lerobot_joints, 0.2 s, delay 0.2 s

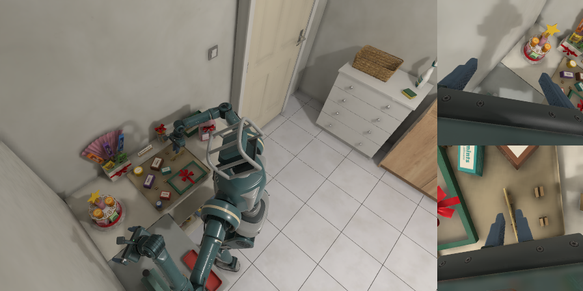R joints 78 51 -88 94 -92 69 -21, 510 -218 79, 12 24 -96, 89 -45 0, 20. L joints -14 80 72 116 -92 101 18, 354 481 435, 74 4 -67, 5 -100 0, 110. Torso joints 384. Base. Camera -77 654 1494, 19 -57 -80, -94 -34 2
{"right_j1.pos": 78.2, "right_j2.pos": 51.0, "right_j3.pos": -88.0, "right_j4.pos": 94.2, "right_j5.pos": -92.4, "right_j6.pos": 69.1, "right_j7.pos": -20.9, "right_grip.pos": 18, "left_j1.pos": -14.1, "left_j2.pos": 80.0, "left_j3.pos": 71.8, "left_j4.pos": 115.6, "left_j5.pos": -92.1, "left_j6.pos": 101.3, "left_j7.pos": 18.0, "left_grip.pos": 100, "t1.pos": 384.4, "forward.pos": 0.0, "left.pos": 0.0, "turn_left.pos": 0.0}

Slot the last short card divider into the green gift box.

{"right_j1.pos": 77.8, "right_j2.pos": 49.7, "right_j3.pos": -88.1, "right_j4.pos": 93.3, "right_j5.pos": -92.5, "right_j6.pos": 69.0, "right_j7.pos": -22.3, "right_grip.pos": 18, "left_j1.pos": -14.1, "left_j2.pos": 80.0, "left_j3.pos": 71.8, "left_j4.pos": 115.6, "left_j5.pos": -92.1, "left_j6.pos": 101.3, "left_j7.pos": 18.0, "left_grip.pos": 100, "t1.pos": 384.4, "forward.pos": -0.1, "left.pos": -0.2, "turn_left.pos": 0.0}
